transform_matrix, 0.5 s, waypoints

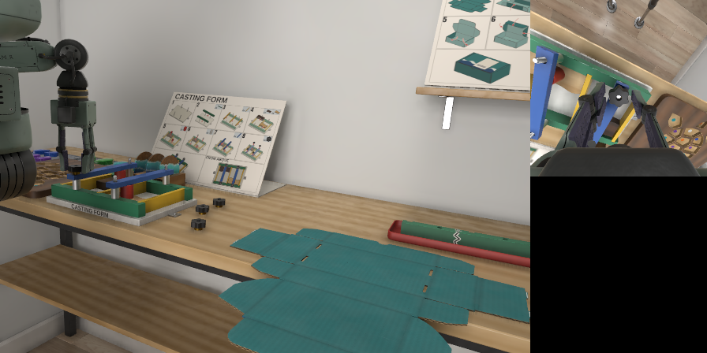R 489 103 956, 0 0 -100, -43 90 0, 42. Base. Camera -207 -740 1173, 87 44 -22, 46 -89 6
matrix: -0.903 -0.430 0.000 0.489 -0.430 0.903 0.001 0.103 -0.001 0.001 -1.000 0.956; gripper: 0.042
base: 0.000 0.000 0.000

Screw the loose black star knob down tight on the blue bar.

matrix: -0.896 -0.443 0.000 0.489 -0.443 0.896 0.002 0.104 0.000 0.002 -1.000 0.956; gripper: 0.002
